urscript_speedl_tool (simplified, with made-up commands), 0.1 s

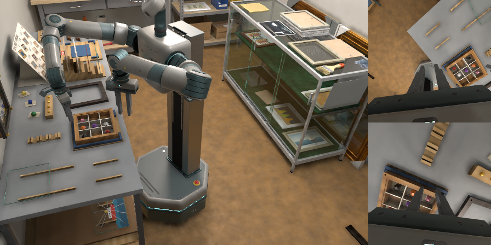R -589 1106 1407, 7 100 4, -55 0 84, 38. L -247 908 1197, -1 100 0, -98 -1 21, 31. Base. Camera 1190, 1 63 78, 100 -2 0

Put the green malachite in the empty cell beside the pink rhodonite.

right: speedl(in_tool([0.092, 0.210, -0.004, -0.07, 0.06, -0.90]), a=5)
right: rq_move(178)
left: speedl(in_tool([0.000, 0.000, 0.000, 0.00, 0.00, 0.00]), a=5)
left: rq_move(194)
set_base([0.000, 0.000, 0.00])
